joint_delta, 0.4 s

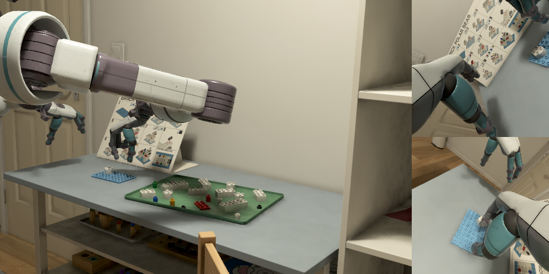R joints 94 54 -81 109 90 -51 -29, 649 -125 94, 1 0 -100, 23 97 0, 26, tips 21 26 153, 22 90 155, 9 54 91. L joints 77 52 -67 129 13 -74 40, 679 148 142, 40 26 -88, -84 48 -24, 119, tips 22 14 152, 30 -130 154, 6 -130 154. Torso joints 430. Camera -1048 -1081 567, 92 34 -20, 35 -94 3

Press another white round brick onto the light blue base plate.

R474615517546569500400499t500500500i500499500m500500502 L499500499500499499500500
